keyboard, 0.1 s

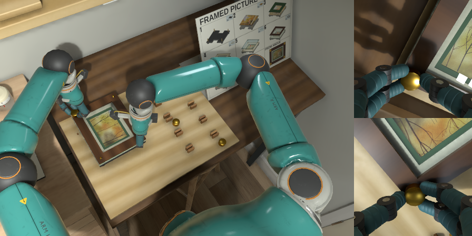R -27 860 406, -1 100 0, 0 0 100, 13, tips 0 -16 145, 12 16 146, -12 13 146. L -234 859 479, -1 100 0, 85 1 -53, 13, tips 0 16 144, 12 -13 145, -12 -16 147. Base. Camera 1728, 9 87 48, 100 -10 0

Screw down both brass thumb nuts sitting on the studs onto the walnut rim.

R> e7 x13 L> e7 x13 middle 0 1 -1
